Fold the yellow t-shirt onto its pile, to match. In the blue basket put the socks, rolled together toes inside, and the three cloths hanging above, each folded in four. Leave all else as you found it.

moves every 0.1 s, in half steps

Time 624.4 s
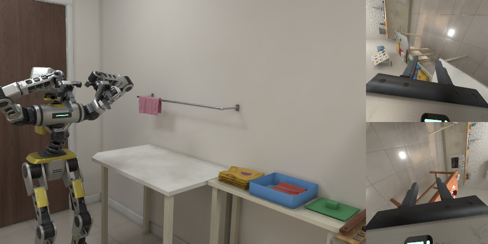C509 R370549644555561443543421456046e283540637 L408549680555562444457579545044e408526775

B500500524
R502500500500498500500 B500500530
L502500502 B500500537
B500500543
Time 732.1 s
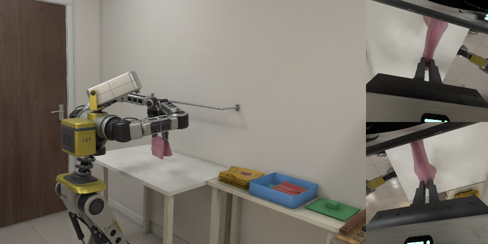C509 R478605732509599510570487570010e501563661 L460605750510599510430514429010e387544768

hold
hold
hold
hold
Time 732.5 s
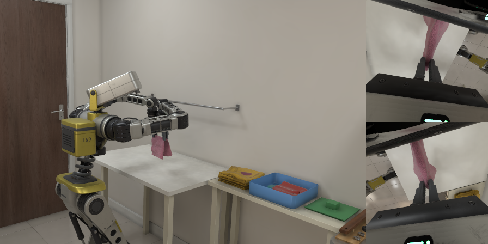C509 R478605732509599510570487570010e501563661 L460605750510599510430514429010e387544768

hold
hold
hold
hold
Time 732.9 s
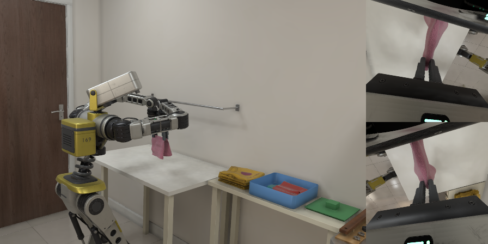C509 R478605732509599510570487570010e501563661 L460605750510599510431514429010e387544768

B500500499
B500500495
B500500488
B500500481
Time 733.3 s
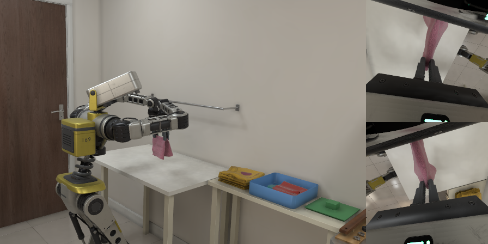C509 R480605730509599510572487569010e501563659 L462605749510599510429514431010e388544768

B500500474
L500500500 B500500468
B500500461
B500500455
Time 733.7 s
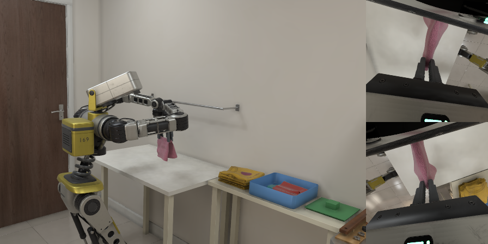C509 R487605720510599509578487561010e500563649 L471605740511599509422514439010e399544767

R504500498 B500500449
B500500444
B500500439
R502502498 B500500434
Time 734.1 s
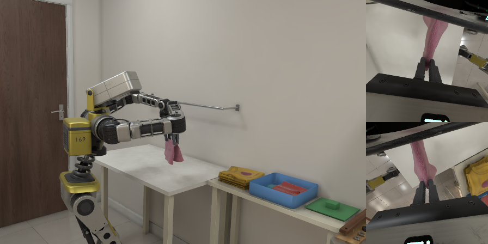C509 R496605702511599507587487547010e497563630 L484605724512599507413514453010e416544763

L500500500 B500500429
R502502496 B500500426
B500500423
B500500420
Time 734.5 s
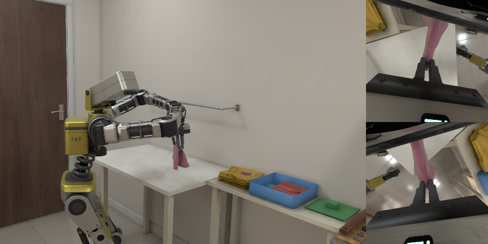C509 R503605676513599504596487526009e488563606 L496605701513599504405514473010e438544754

B500500417
R500500498498502500504 B500500415
B500500414
B500500414
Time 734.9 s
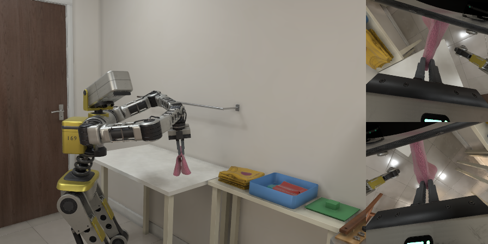C509 R504605646513599501599487501008e472563583 L503605672514599501401514498010e461544738

R502502498 B500500415
B500500415
B500500416
B500500418
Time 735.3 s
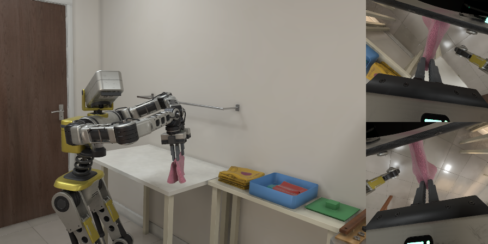C509 R497605617513599497596487476008e450563564 L503605642514599497404514523010e478544717

B500500421
B500500423
B500500426
B500500430
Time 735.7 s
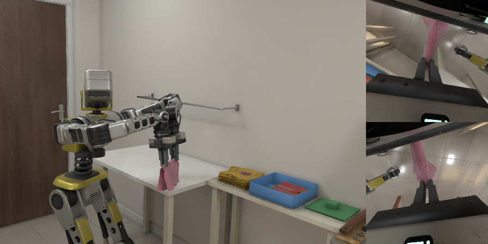C509 R485605593512599494588487455008e427563551 L496605616513599494411514544010e489544694

B500500435
B500500440
B500500445
L502500502 B500500451
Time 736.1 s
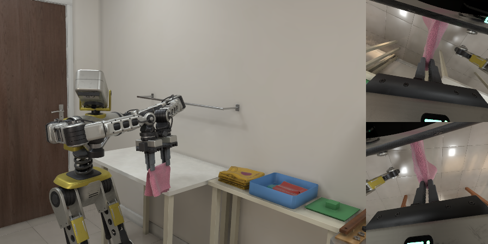C509 R472605577511599492579487440008e407563546 L487605598511599492421514559010e494544675

B500500457
R500502500 B500500463
B500500469
B500500476
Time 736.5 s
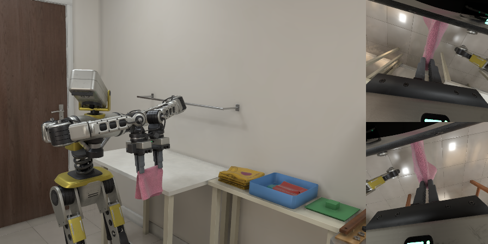C509 R463605569510599491572487432008e394563544 L480605587511599491427514567010e495544662

R502500500 L502500502 B500500483
L504500504 B500500490
B501500496
B507500500
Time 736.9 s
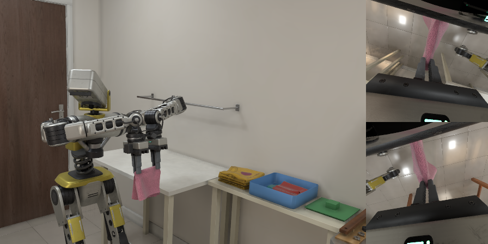C509 R461605567510599491571487430008e390563544 L479605585510599490429514569010e496544659

R500502498 B516500501
B527500500
B537500499
B545500499
